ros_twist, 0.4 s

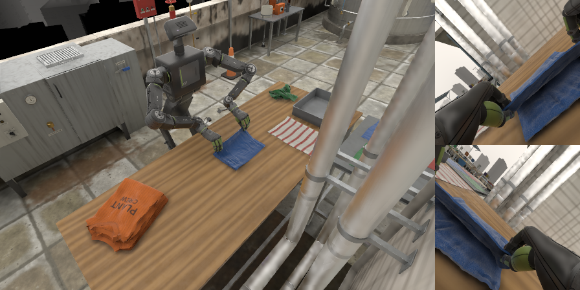R 492 -128 62, 48 -2 -88, 87 16 47, 0, tips 17 40 125, 21 54 126, 5 52 128, -13 47 122, -28 49 110. L 480 121 65, 48 -1 -88, -87 15 -47, 0, tips 15 -41 125, 22 -53 126, 2 -47 126, -12 -46 121, -28 -49 109. Base. Camera 1284 -873 1113, -54 49 -68, 70 71 -4

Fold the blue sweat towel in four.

right_twist: {linear: {x: -0.007, y: 0.001, z: -0.008}, angular: {x: 0.00, y: -0.01, z: 0.00}}
right_gripper: {position: 0.000}
right_thumb: {thumb_x: 0.000, thumb_y: 0.000, thumb_z: 0.000}
right_index: {index_x: 0.000, index_y: 0.000, index_z: 0.000}
right_middle: {middle_x: 0.000, middle_y: 0.000, middle_z: 0.000}
right_ring: {ring_x: 0.000, ring_y: 0.000, ring_z: 0.000}
right_little: {little_x: 0.000, little_y: 0.000, little_z: 0.000}
left_twist: {linear: {x: -0.006, y: 0.001, z: -0.007}, angular: {x: 0.00, y: -0.02, z: 0.00}}
left_gripper: {position: 0.000}
left_thumb: {thumb_x: 0.000, thumb_y: 0.000, thumb_z: 0.000}
left_index: {index_x: 0.000, index_y: 0.000, index_z: 0.000}
left_middle: {middle_x: 0.000, middle_y: 0.000, middle_z: 0.000}
left_ring: {ring_x: 0.000, ring_y: 0.000, ring_z: 0.000}
left_little: {little_x: 0.000, little_y: 0.000, little_z: 0.000}
cmd_vel: {linear: {x: 0.000, y: 0.000}, angular: {z: 0.000}}
